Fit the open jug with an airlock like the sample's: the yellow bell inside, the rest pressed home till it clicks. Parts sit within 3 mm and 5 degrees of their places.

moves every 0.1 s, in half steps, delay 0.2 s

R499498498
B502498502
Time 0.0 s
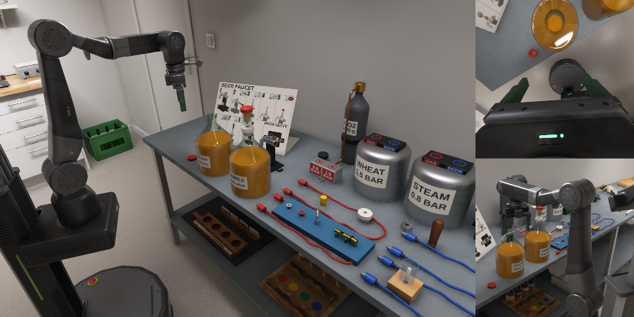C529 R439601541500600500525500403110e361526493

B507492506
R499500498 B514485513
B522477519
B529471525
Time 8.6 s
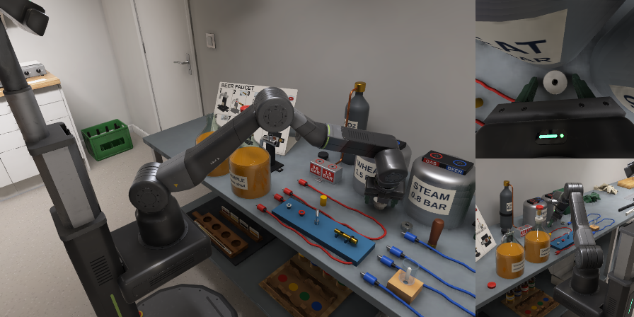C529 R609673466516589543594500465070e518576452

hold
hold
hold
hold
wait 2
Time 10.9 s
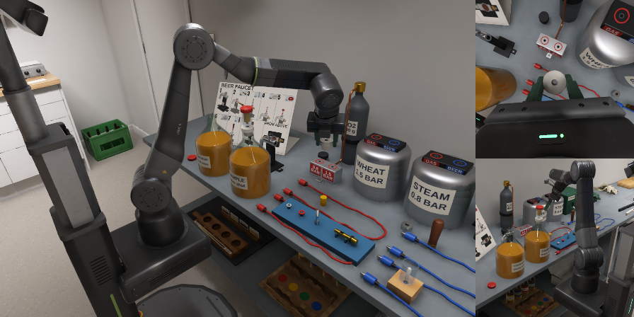C529 R563621484516590541594500465043e469533457

R421456569
R421460569
R419464567
R417466564
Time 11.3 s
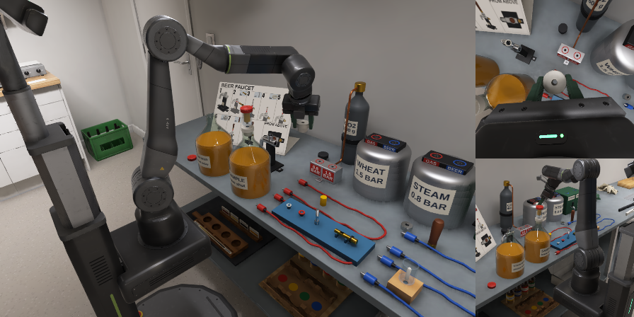C529 R546610499516590541594500465043e452527459

R415470562
R412474561
R407478559
R405480555503500501500
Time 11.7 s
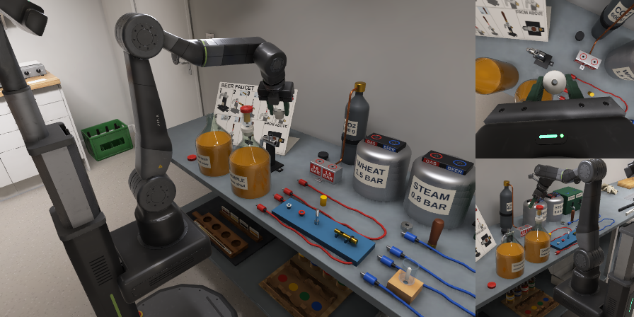C529 R530604512516590541594499465043e437524456

R404484552
R403488548
R400492547
R400494547
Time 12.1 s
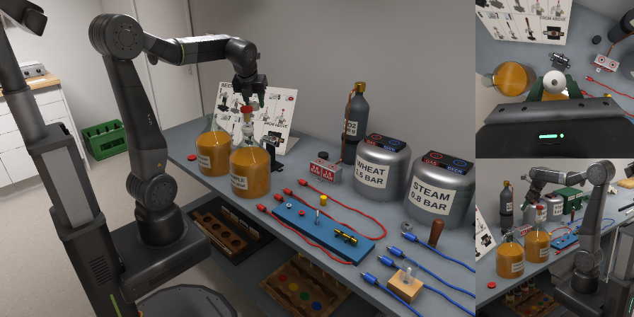C529 R506600526516589542594500465043e426523450

R399498545
R400500542502498499500
R403502543
R409502541
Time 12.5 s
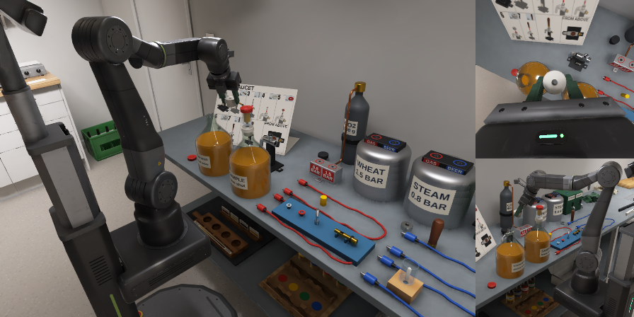C529 R487599536516589542594500465043e421523442

R429504533501500502500
R453504522
R476502511
hold
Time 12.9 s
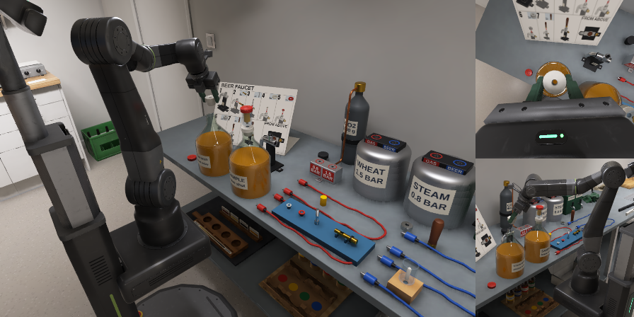C529 R466599545516589542594499465043e422524438

hold
hold
hold
hold
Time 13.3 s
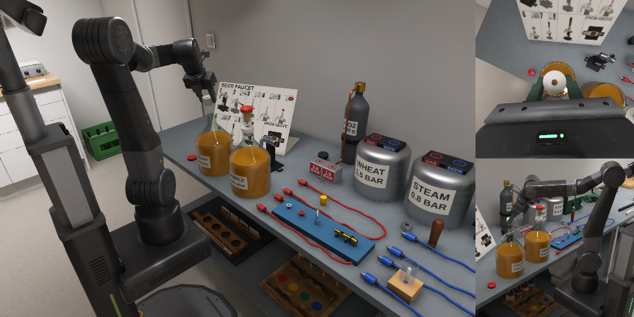C529 R464600546516589543594500465043e423524438

R502502499
R504502499
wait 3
R502516499
R502532499
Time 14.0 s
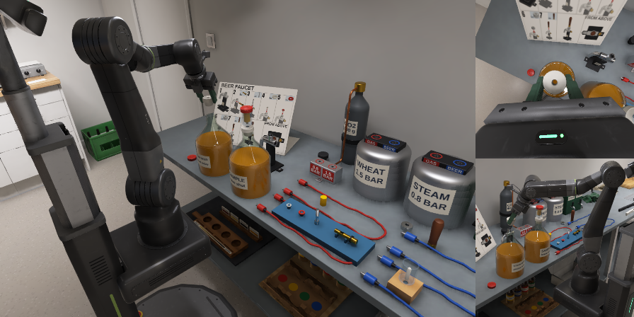C529 R465600546516589543594500465043e423523438

R503538501
R503536501
R502528499
R499520498
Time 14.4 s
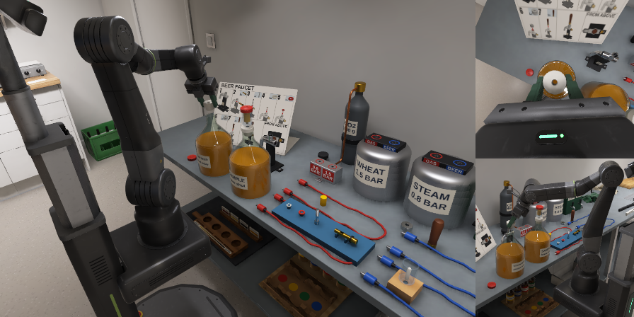C529 R465606546516589542594500465043e423523440

R500518500
R500518500
hold
hold
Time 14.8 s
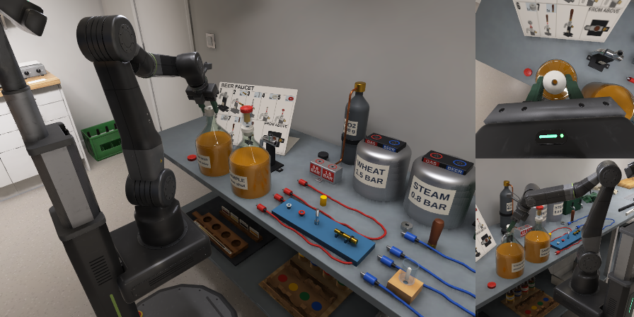C529 R465611546516589543594500465043e423523442

hold
hold
hold
R500504500
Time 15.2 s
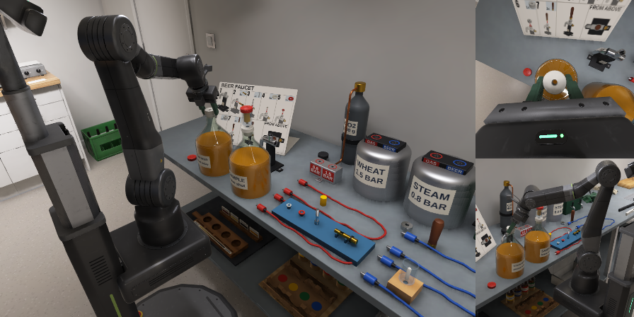C529 R465613546516589542594500465043e423523443

R500508500
R502510499
R502510499
R500512500
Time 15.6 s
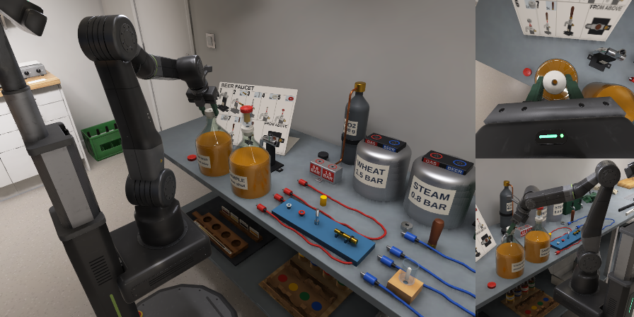C529 R465613546516589542594500465043e424523443

R500514500
R502518499
R502522499
R502524499
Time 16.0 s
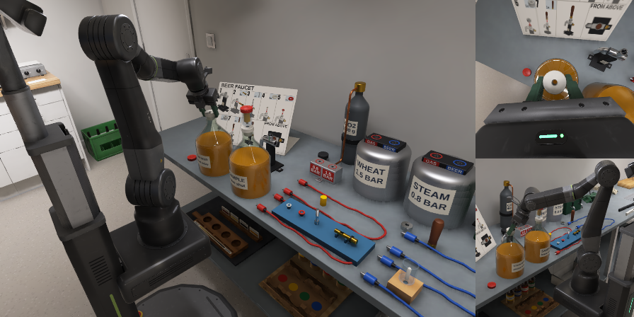C529 R465615546516589543594500465043e424523444

R502526499
hold
R502528499
hold
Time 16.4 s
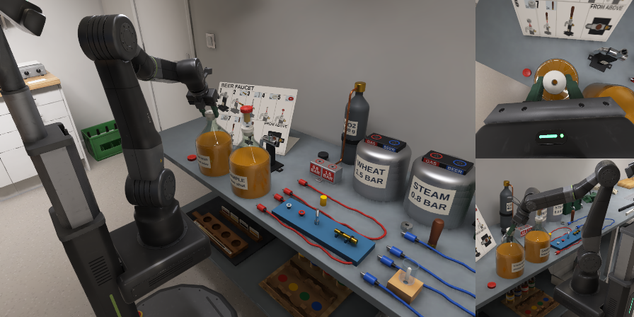C529 R465615546516588544594500465043e424523444

hold
R502516499
R502506499
R502502499
R502498499
hold
